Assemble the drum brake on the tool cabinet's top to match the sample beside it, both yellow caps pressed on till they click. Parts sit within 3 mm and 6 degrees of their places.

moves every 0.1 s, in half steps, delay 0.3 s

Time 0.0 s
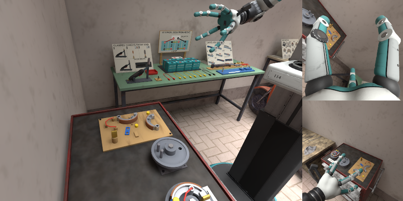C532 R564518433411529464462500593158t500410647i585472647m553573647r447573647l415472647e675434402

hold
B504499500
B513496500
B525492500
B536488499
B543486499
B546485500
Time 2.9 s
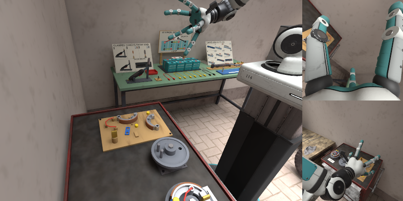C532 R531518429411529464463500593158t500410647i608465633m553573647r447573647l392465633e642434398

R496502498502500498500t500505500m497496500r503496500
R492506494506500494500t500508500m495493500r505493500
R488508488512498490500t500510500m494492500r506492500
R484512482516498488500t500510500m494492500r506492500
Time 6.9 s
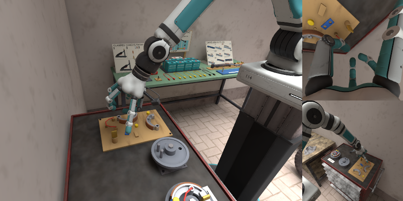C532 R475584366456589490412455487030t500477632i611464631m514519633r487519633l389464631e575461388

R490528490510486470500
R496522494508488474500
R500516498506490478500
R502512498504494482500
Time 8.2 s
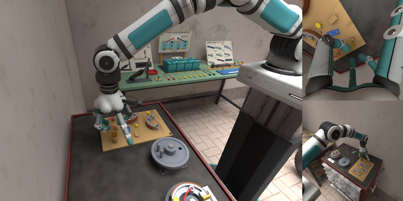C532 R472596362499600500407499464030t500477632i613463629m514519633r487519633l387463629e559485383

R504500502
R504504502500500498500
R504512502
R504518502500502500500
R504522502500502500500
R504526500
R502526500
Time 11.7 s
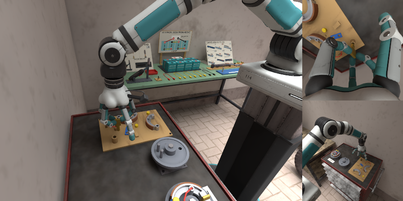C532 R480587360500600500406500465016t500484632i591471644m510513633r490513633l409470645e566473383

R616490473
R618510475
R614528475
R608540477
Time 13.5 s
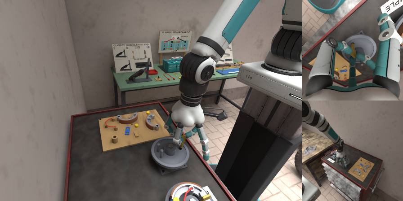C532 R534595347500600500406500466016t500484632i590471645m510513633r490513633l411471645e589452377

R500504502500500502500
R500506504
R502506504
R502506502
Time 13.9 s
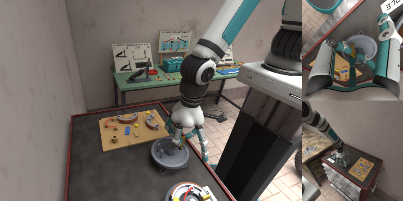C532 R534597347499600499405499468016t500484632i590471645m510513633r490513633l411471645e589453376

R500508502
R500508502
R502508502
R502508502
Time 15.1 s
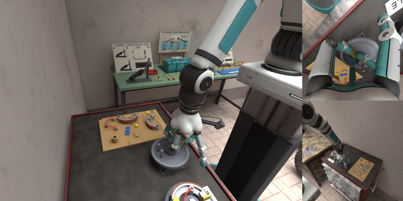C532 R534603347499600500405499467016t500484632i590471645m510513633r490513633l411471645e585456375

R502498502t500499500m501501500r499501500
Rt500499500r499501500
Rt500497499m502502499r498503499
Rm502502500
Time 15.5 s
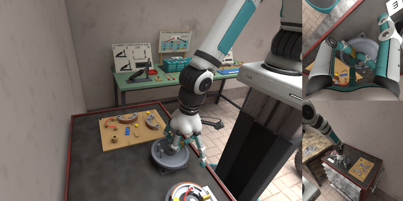C532 R533603347499600500405499467019t500483632i590471645m511514633r489514633l411471645e585456375

Rt500498500i504499498m501502500r499502500l496499498
Ri512496493l487496493
Rt500499501i516495490l485495490
Ri515495490l485495489
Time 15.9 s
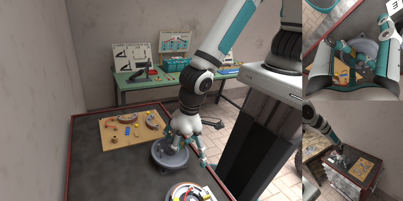C532 R534603347499600500405499467024t500480631i590471645m512516633r488516632l411471645e585456375

Ri512496491l488496491
Ri508498494l491497493
Ri505499496l495498496
hold
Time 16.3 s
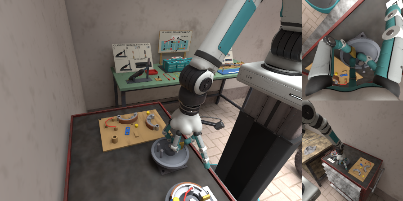C532 R534603347499600500405499467026t500479632i606465635m512517633r488517633l395466635e585456375

R500492502l498499498
R500484502l499499499
R500478504
R500476508500498500500t500502500m499499500r501499500
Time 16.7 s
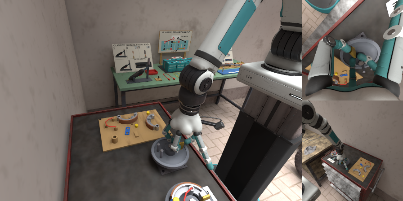C532 R534603347499600500405499467026t500479632i613464630m512517633r488517633l388464630e585456375

R488480522500494500500t500501500
R474488540502486498500t500504498i499500501m498497498r503497498l501501501
R456496562502476496500t500502500i500500499m498498500r502498500l500500499
R442504582504470496500t500503498i499500500m498498498r502498498l500501500
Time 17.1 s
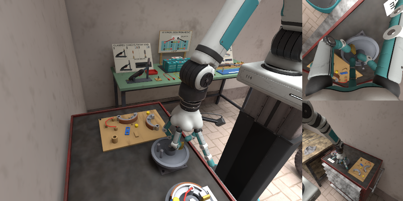C532 R533598348498600500406498466024t500480632i613464630m512516633r488516633l387463629e587453377

R433514594504466494500t500500501i501499499m500500501r500500501l499500499
R433524596504464494500i502499498
R437532590504466496500
R446532580504472496500
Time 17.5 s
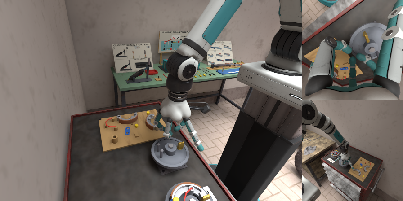C532 R522599362501600502414502449018t500483631i609465632m510514632r490514632l388464630e580457384

R460526558502480498500i501500499
R476518536502486500500i501500499
R492508516
R500502504
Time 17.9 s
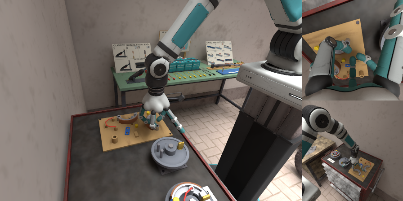C532 R509605381505600504428507431020t500482632i612463630m511515633r490515633l387464629e570465390

hold
R502498500500500500500
hold
hold
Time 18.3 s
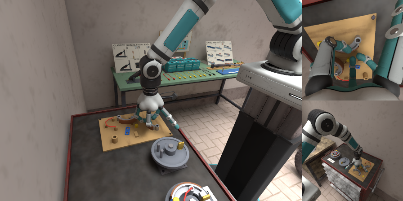C532 R507607384505600505431507428020t500482632i613463629m511515633r490515633l388464629e569467391

R500502500
R500506500
R500512500
R502516500500498500500
R502518500
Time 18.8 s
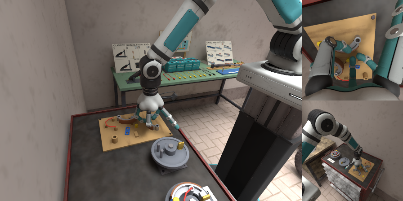C532 R507608384505600505431507428020t500482632i613463629m511515633r490515633l388464629e568467391

R502518502
R502514502
R502508502t500501500m499499500r501498500
Rt500505500m497496500r503496500
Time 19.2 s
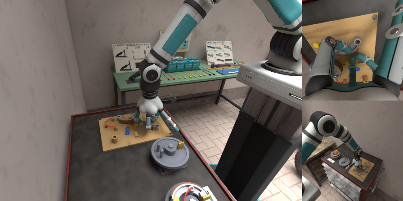C532 R507612383505600505432507427020t500482632i613463629m511515633r490515633l388464629e566470391

Rr503496500
Rt500505500m497496500r503496500
Rt500505500m497496499r503495499
Rt500505500m497496499r500499499
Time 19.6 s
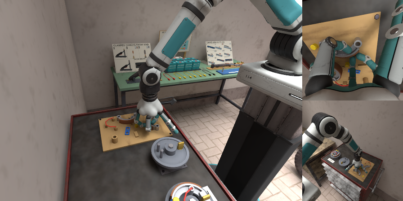C532 R507614383505600505432507427015t500485632i613463629m509513633r491512633l388464629e566471391

Rt500502498m499498498r501498498
Rt500505495i496501504m497495495r504495495l504501504
Rt500508492i494502505m495492493r506492493l506502505
Ri494502505m495492493l506502505
Rt500509493i494502505m494492493r505492493l506502505
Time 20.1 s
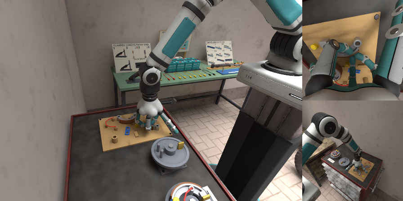C532 R507613383505600505432507427009t500489633i613463629m507511634r492511633l388464629e566471391

Rt500508494i494502505l506502505
Ri494502505l506502505
Ri494502504l506502504
Ri495502504l505501504
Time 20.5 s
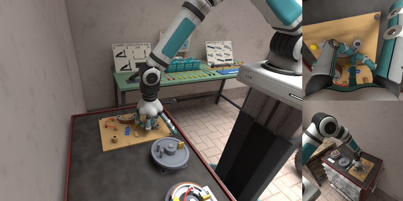C532 R507613383505600505432507427008t500489632i606466635m507510633r494510633l394466635e566471391

hold
R502488500i496501502l504501502
R502476500500502500500i500500499l501501501
R504460492500512502500
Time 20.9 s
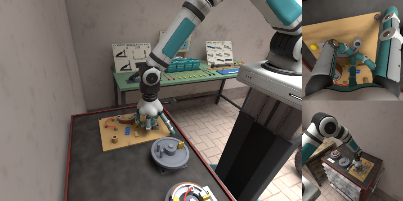C532 R507613383505600505432507427008t500489632i599468640m507510633r494510633l401468640e566471391

R506446482502524502500l501500501
R508436466504544502500l499499499
R512436454504562502500
R514444442504576504500
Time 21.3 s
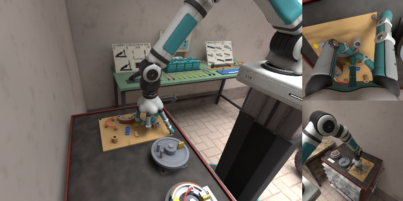C532 R507607382505600505427507432008t500489632i595469643m507510633r494510633l402469641e570466390

R516452436506586504500
R516468434506588504500
R516482434504588504500
R516494440504584504500
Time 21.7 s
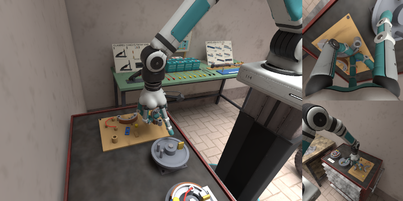C532 R510595371505600506404506474008t500489632i595469643m507510633r494510633l404469643e577459385

R514500446504576504500
R512504458504560504500
R508504472502540504500
R504502488500520502500
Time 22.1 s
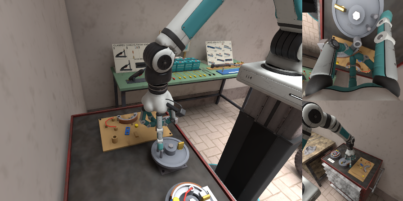C532 R513592357505600507407503537008t500489632i595469643m507510633r494510633l404469643e579460379

R502500498
hold
hold
hold
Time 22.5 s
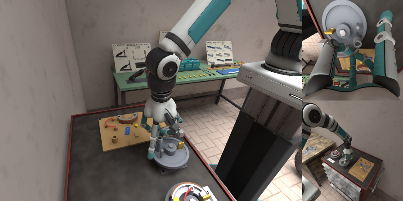C532 R514593351505600507420500560008t500489632i595469643m507510633r494510633l404469643e579460377

hold
R502498502500502500500
R502498504m493492492r504491494l496499497
R502500504498502502500
R500502504498502504500
R502504504
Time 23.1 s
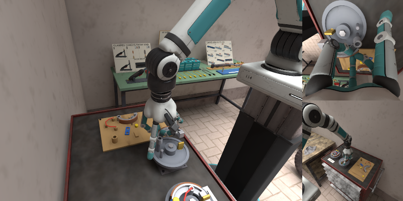C532 R514593351505600507420500561008t500489632i595469643m507510633r494510633l404469643e579460377

R502504502
R502504502
R500504502
R500506504
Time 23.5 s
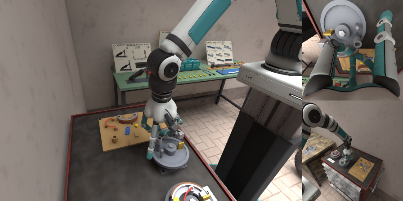C532 R514594352504600506421499561007t500489632i595469643m507510633r494510633l405469643e579460377

R502508504
R502508502
R502508502
R502508502
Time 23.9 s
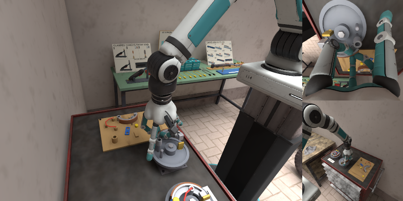C532 R514596352503600506421499561007t500489632i595469643m507510633r494510633l405469643e578461377

R500508502
R500508502
R502508502
R502508502
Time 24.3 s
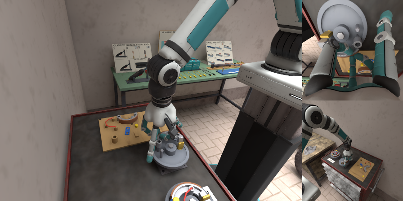C532 R514598352504600506421499561007t500489632i595469643m507510633r494510633l405469643e577462376

R502510502
R502508502
R502504502t500508494i504498497m495492493
R502502502t500504498i502499499m497496497r502496497l498499499
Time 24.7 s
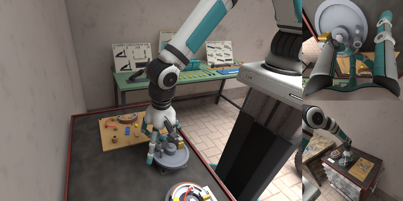C532 R514601352504600506421499561007t500489632i595469643m507510633r494510633l405469643e576464376

Rt500499500i501500500m500499500r501500500l499500500
R500500502498500500500m500501500r500501500
R500502502494500498500m501501500r499501500
R500504500490496492500t500499499
